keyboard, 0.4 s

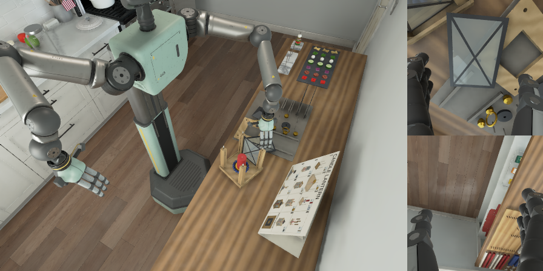R -465 764 381, 0 100 0, 99 -1 -17, 126, tips 0 -75 145, 23 74 147, 0 74 147, -23 74 147. L 251 1079 805, -6 100 0, -13 0 99, 126, tips 0 76 145, 23 -73 147, 0 -74 147, -23 -74 147. Base. Camera 1188, -5 80 60, 100 6 0

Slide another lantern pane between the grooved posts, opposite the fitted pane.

L> f12
